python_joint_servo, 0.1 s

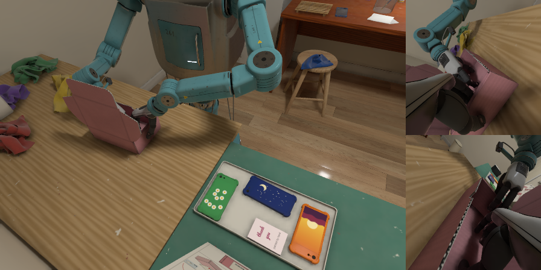R joints 41 21 -35 93 58 -77 -50, 504 -82 9, 15 0 -99, 10 99 1, 39, tips 15 10 115, 15 85 116, 6 43 74. L joints 81 38 -93 101 72 -35 -27, 510 51 47, 34 -5 -94, -4 100 -7, 25, tips 15 -28 124, 21 -68 125, 4 -69 125. Torso joints 271. Base. Camera 879 546 664, -56 -36 -75, -48 87 -6
right.servo_j([0.720, 0.361, -0.610, 1.620, 1.019, -1.336, -0.881])
right.gripper.move(0.039)
right.move_thumb(0.015, 0.010, 0.115)
right.move_index(0.015, 0.085, 0.116)
right.move_middle(0.006, 0.043, 0.074)
left.servo_j([1.410, 0.655, -1.624, 1.767, 1.258, -0.602, -0.475])
left.gripper.move(0.025)
left.move_thumb(0.015, -0.028, 0.124)
left.move_index(0.021, -0.068, 0.125)
left.move_middle(0.004, -0.069, 0.125)
torso.move(0.271)
base.move(0.000, 0.000, 0.000)

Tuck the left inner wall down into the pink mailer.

right.servo_j([0.706, 0.357, -0.621, 1.587, 1.012, -1.320, -0.901])
right.gripper.move(0.024)
right.move_thumb(0.017, 0.015, 0.116)
right.move_index(0.016, 0.082, 0.117)
right.move_middle(0.007, 0.043, 0.074)
left.servo_j([1.406, 0.663, -1.646, 1.806, 1.093, -0.593, -0.369])
left.gripper.move(0.015)
left.move_thumb(0.016, -0.035, 0.122)
left.move_index(0.021, -0.062, 0.124)
left.move_middle(0.004, -0.066, 0.124)
torso.move(0.269)
